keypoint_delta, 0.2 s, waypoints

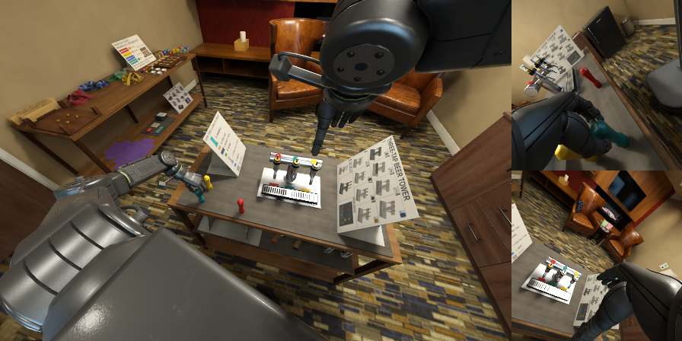R 128 204 258, 0 100 0, 49 0 87, 81, tips 13 -10 103, 18 89 104, 3 90 105, -11 90 102, -24 88 86. L -270 675 433, 0 100 0, -99 0 13, 25, tips 13 -18 105, 20 -57 106, 5 -56 106, -9 -33 56, -18 -32 50. Base. Camera 774, 0 77 64, 100 0 0

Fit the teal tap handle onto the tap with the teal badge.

R500500500 L500500500516500498484500502t499500500i500507500m500501500r500500500l500500500 B500500500
